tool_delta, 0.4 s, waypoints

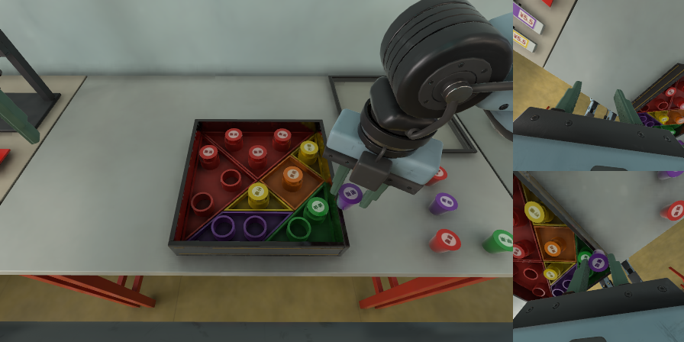R 142 315 183, 0 100 0, 87 0 -50, 34. L -341 242 219, 1 100 0, 91 0 41, 60. Base. Head 0 55. Camera 419, 0 82 58, 100 0 0

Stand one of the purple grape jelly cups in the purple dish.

R424407505501500500498 L500500500500500500500 E499500
